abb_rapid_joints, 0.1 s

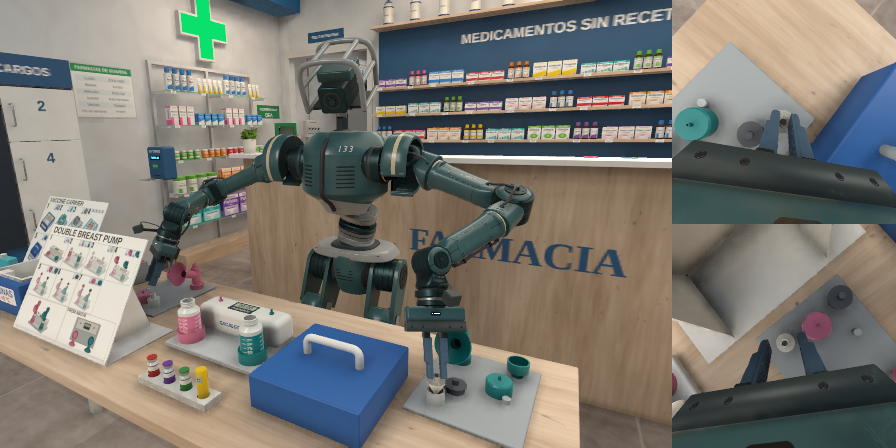R joints 16 68 -27 110 -136 73 58, 456 -424 93, 40 -19 -90, -44 -90 0, 38. L joints 42 71 -61 100 -132 61 63, 487 448 72, 41 21 -89, 45 -89 0, 14. Torso joints 440. Base. Camera 1165 629 522, -84 -49 -23, -50 87 -2
T_ROB_R: MoveAbsJ [15.7,67.7,-27.4,109.9,-135.6,73.2,58.3], vmax, fine, tool0;
T_ROB_R: g_MoveTo 37.8;
T_ROB_L: MoveAbsJ [42.2,71.4,-61.0,99.7,-131.8,61.2,62.7], vmax, fine, tool0;
T_ROB_L: g_MoveTo 13.5;
Set_torso [439.9];
Set_base [0.0,0.0,0.0];

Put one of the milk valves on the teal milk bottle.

T_ROB_R: MoveAbsJ [15.7,67.6,-27.5,109.8,-135.8,73.1,58.3], vmax, fine, tool0;
T_ROB_L: MoveAbsJ [47.5,72.6,-62.1,104.5,-128.6,65.3,60.3], vmax, fine, tool0;
T_ROB_L: g_MoveTo 0.4;
Set_torso [441.2];
Set_base [-0.2,0.1,0.0];
